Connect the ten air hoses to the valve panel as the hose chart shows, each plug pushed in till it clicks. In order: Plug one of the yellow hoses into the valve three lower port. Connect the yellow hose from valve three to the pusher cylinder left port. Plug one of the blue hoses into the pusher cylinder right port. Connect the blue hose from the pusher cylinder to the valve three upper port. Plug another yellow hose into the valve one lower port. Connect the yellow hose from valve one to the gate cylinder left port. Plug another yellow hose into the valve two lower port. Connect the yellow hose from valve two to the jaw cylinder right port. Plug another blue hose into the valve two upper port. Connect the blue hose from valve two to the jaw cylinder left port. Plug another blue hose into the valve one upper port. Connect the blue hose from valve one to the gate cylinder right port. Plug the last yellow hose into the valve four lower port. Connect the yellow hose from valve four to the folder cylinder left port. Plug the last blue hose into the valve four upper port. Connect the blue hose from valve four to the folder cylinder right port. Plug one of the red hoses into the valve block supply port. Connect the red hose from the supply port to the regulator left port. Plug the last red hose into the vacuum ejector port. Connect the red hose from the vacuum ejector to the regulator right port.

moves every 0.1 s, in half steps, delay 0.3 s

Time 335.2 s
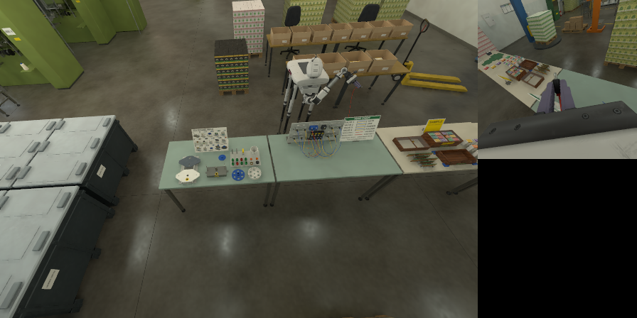C554 R800776670563537432427500432012e711826689

hold
hold
hold
hold
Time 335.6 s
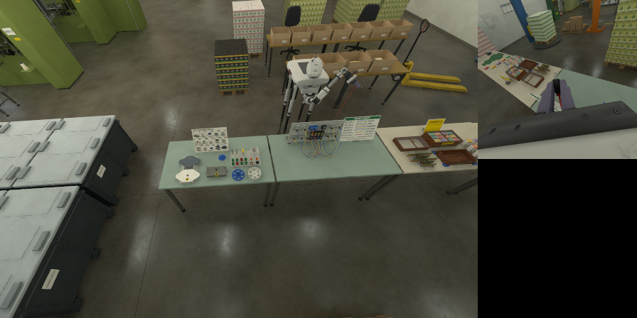C554 R800776670563537432427500432012e711826689

hold
hold
hold
hold
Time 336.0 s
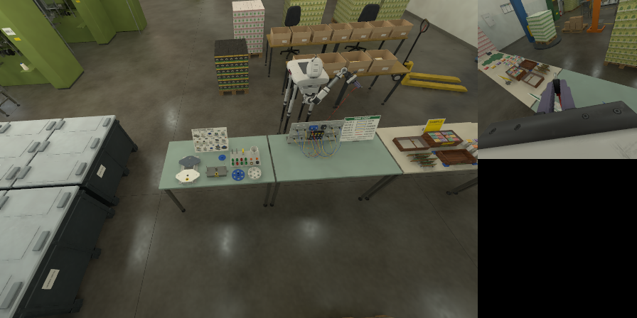C554 R800776670563537432427500432012e711826689

hold
hold
hold
hold
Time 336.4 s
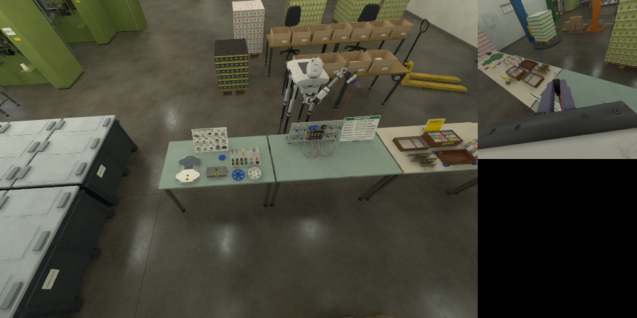C554 R800776670563537432427500432012e711826689

hold
hold
hold
hold
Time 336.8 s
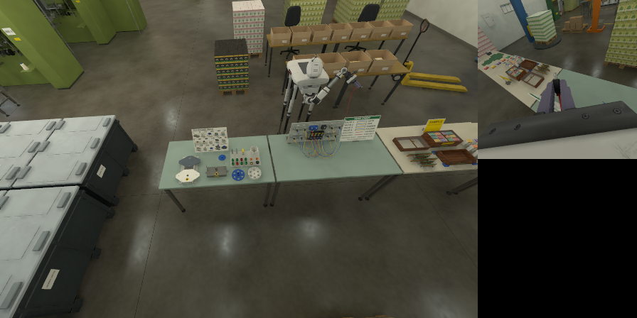C554 R800776670563537432427500432012e711826689

hold
hold
hold
hold
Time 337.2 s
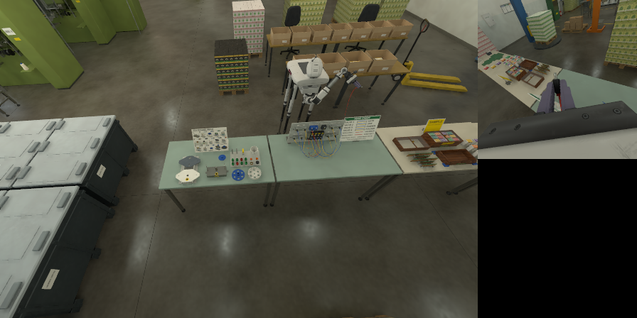C554 R800776670563537432427500432012e711826689

hold
hold
hold
hold
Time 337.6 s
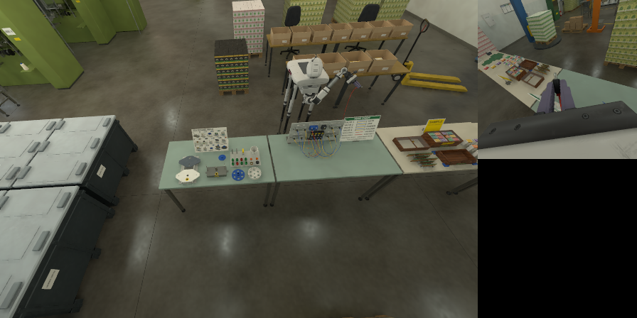C554 R800776670563537432427500432012e711826689

hold
hold
hold
hold
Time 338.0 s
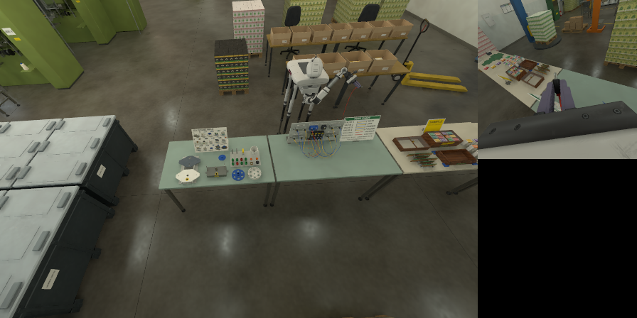C554 R800776670563537432427500432012e711826689

hold
hold
hold
hold
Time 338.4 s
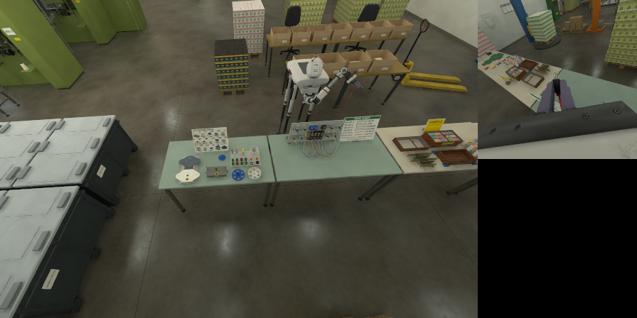C554 R800776670563537432427500432012e711826689

hold
hold
hold
hold
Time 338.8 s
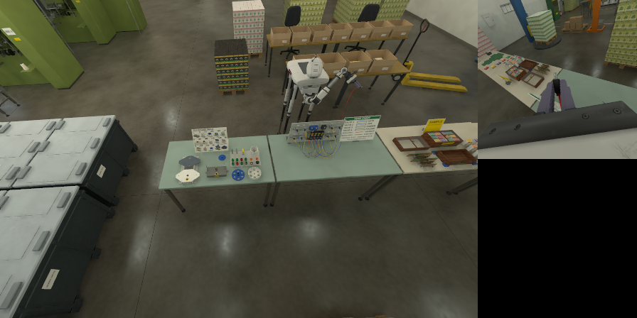C554 R800776670563537432427500432012e711826689

hold
hold
hold
hold
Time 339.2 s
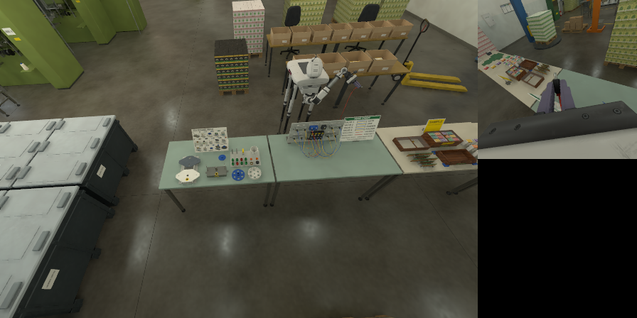C554 R800776670563537432427500432012e711826689

hold
hold
B500499498
B501496494
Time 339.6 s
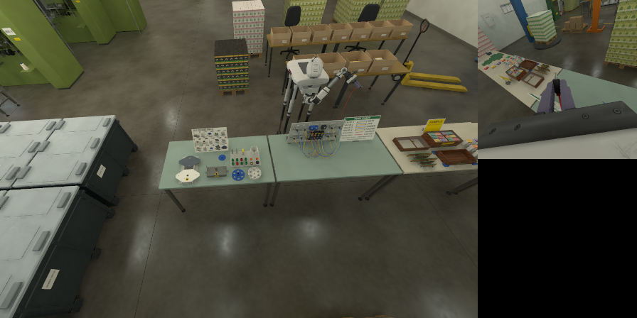C554 R800776670563537432427500432012e711826689

B502493487
R498500498 B503490481
B504486474
B505483468
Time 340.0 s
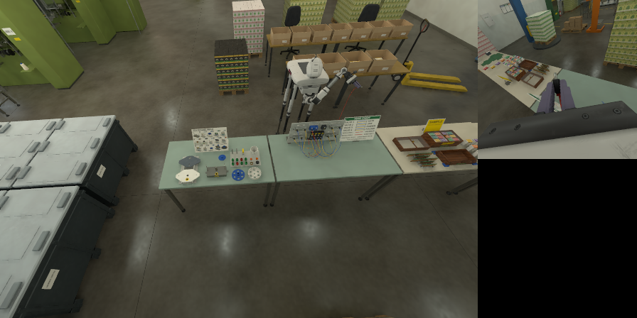C554 R797776669562537431426500433012e707826689

B505480463
B506477457
B507474451
B507471446
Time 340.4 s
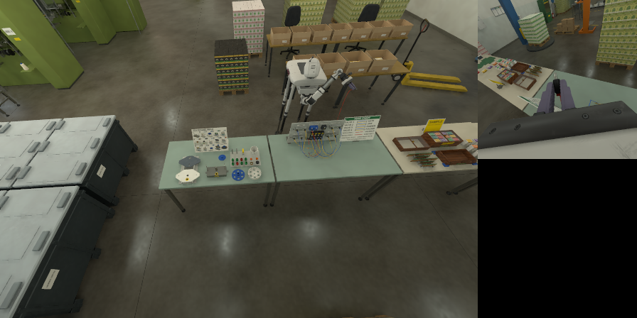C554 R774776658555537425419500441012e687826687

B507468442
B508466438
B509464434
B509463430
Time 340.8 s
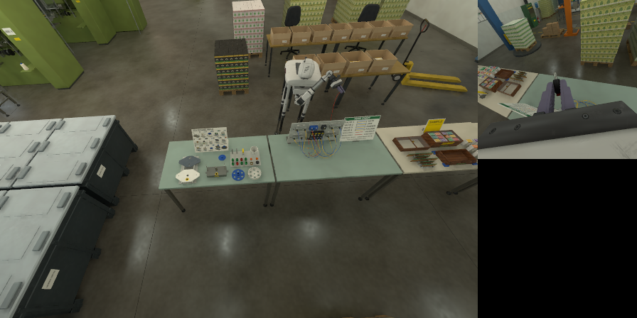C554 R740776647544537418412500453012e654826689

B509461427
B509459424
B509457422
B510457420
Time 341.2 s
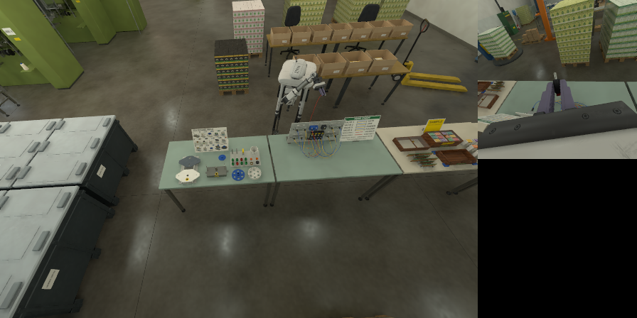C554 R688776641526537411404500472012e611826700

B510457419
B510456418
B510455418
B510456419
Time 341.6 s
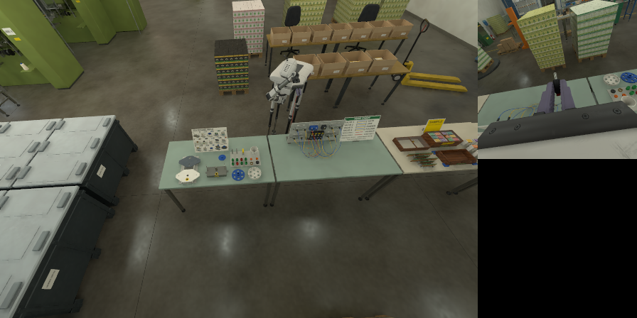C554 R619776649501537407400500498012e566826723

B509457420
B509457421
B509458422
B509459425
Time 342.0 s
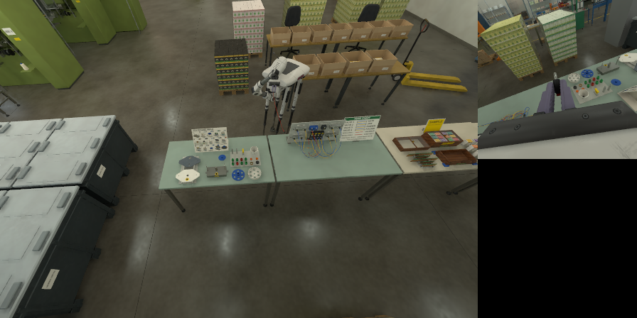C554 R566776668481537409402500520012e526826757

B509461428
B509463431
B509465434
B508467439
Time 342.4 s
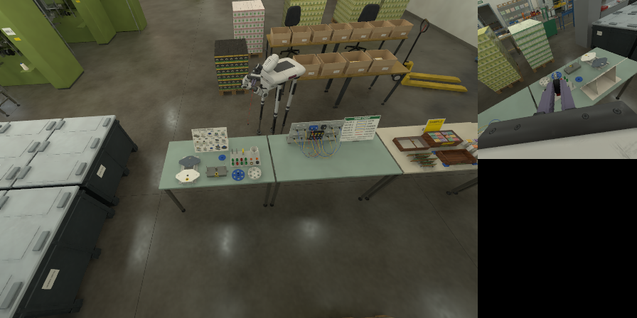C554 R517776702461537416409500542012e499826797

B507470443
B507472448
B507475453
B506478459
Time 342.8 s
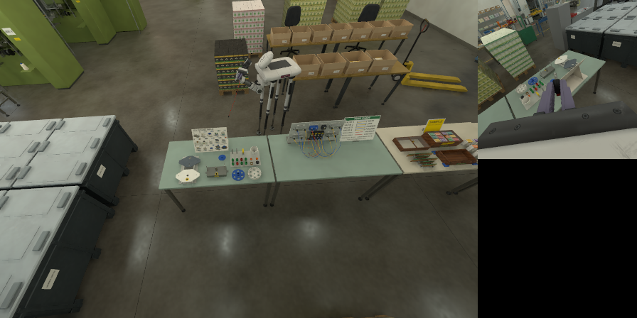C554 R482776738445537425419500559012e483826833

B505481464
B504484470
B503488477
B503491483
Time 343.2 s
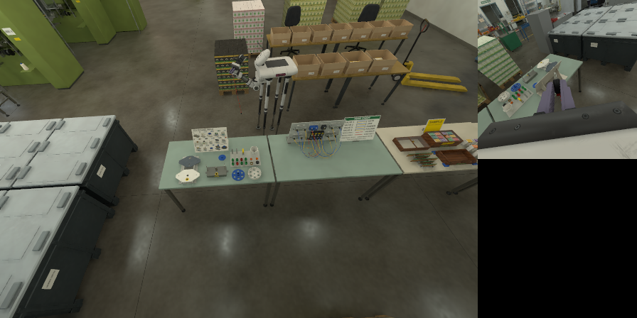C554 R462776767435537434428500570012e477826859

B502494489
hold
B506501499
B517504500
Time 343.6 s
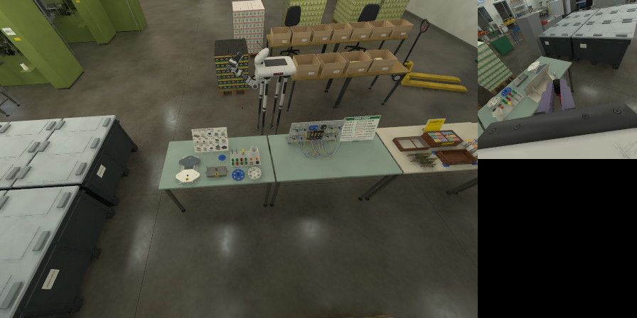C554 R454776781431537438433500574012e475826871

B530506500
B542508500
B551510500
B557512500
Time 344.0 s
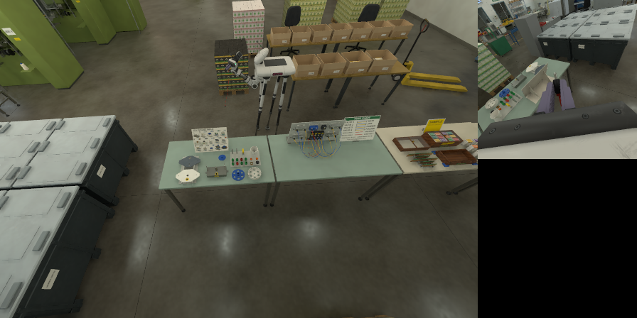C554 R450775781430537438434500575012e468826869

B560513500
B561513500
B558512500
B551510500
